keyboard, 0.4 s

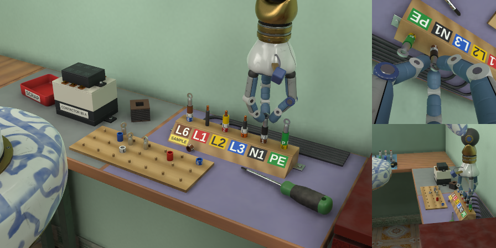R 157 430 826, 0 100 0, -85 0 53, 10, tips 0 -14 147, 11 6 147, -11 6 146. Base. Camera 1243, 0 48 88, 100 -1 0

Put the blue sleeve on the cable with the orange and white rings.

> a42 r44 w8 e8 z9 thumb 0 -3 0 index 2 2 0 middle -1 1 0
